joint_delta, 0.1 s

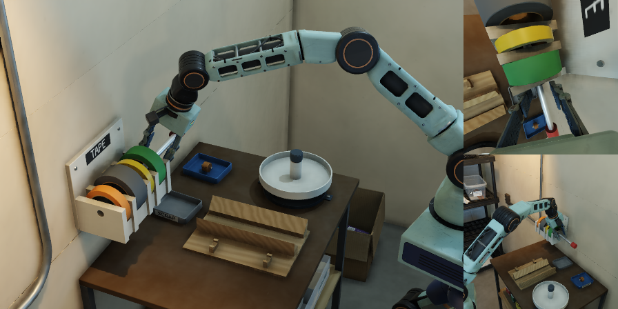R joints -19 46 23 61 -30 55 -60, 676 353 207, 41 11 -91, 87 24 42, 45. Torso joints 303. Base. Camera -394 1351 1176, 53 -64 -56, -77 -63 -1

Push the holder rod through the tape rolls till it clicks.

R502498500504500498499500 B500500500
